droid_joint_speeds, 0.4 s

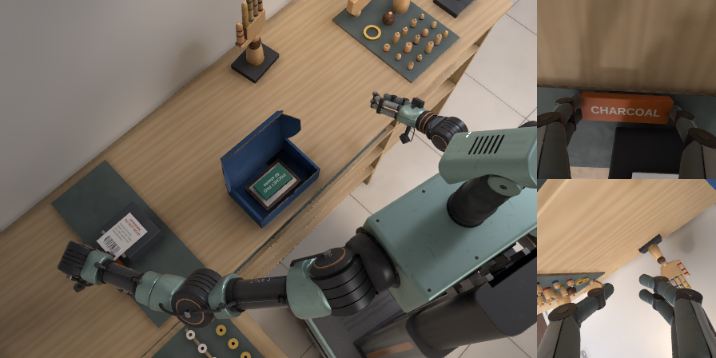R joints -30 11 133 10 -36 -59, 462 -232 144, 91 13 -41, 9 88 47, 34, tips 0 -26 146, 12 25 147, -12 25 147. L joints 33 47 37 46 -86 155, 461 640 27, 3 -14 -99, 98 21 0, 117, tips 0 67 147, 12 -67 148, -12 -68 147. Torso joints 741. Base. Camera -2 433 1402, 32 -19 -93, -53 -85 -1

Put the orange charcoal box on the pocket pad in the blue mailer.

[0.00, 0.00, 0.00, 0.00, 0.00, 0.00, 0.73, 0.000, 0.000, 0.000, 0.000, 0.000, 0.000, 0.000, 0.000, 0.000, 0.01, 0.02, 0.01, 0.01, -0.02, -0.01, 0.21, 0.000, -0.005, -0.001, 0.000, 0.003, 0.000, 0.000, 0.008, 0.000, 0.000, 0.000, 0.000, 0.000]
